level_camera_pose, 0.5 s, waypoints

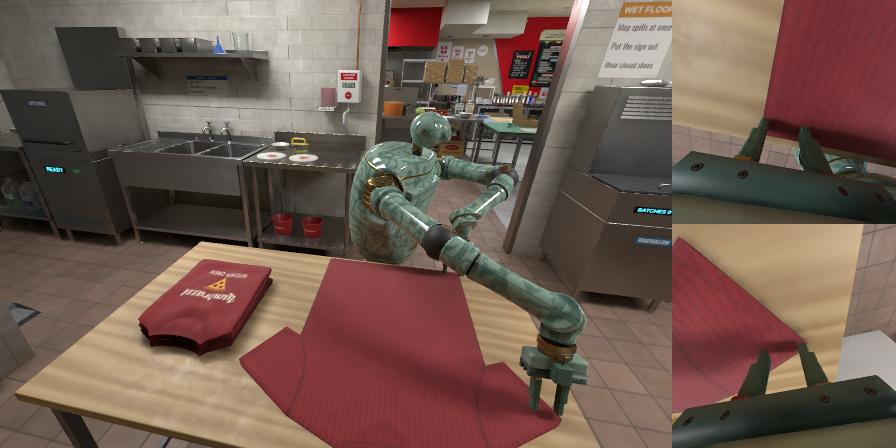R 472 640 426, -6 94 -33, 98 -1 -18, 39. L 444 644 943, 1 100 0, -98 1 19, 42. Base. Camera 1467, 1 43 90, 100 -2 0
R618660357494594467598499482039 L611661486501600500402501519042 B500500500

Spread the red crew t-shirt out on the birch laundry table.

R617663357 L611664486501600500402501519039
